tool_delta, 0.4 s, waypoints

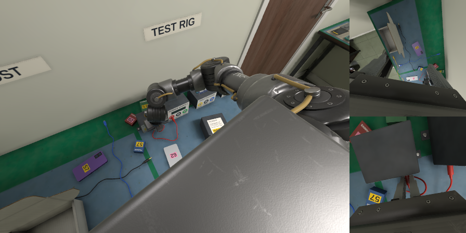R -100 725 409, -12 97 22, 88 -1 48, 11. L -486 287 95, 0 100 0, 4 0 100, 110. Base. Camera 770, 0 84 55, 100 0 0

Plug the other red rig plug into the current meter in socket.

R516500505500501501489 L501502501500500500500 B500500500
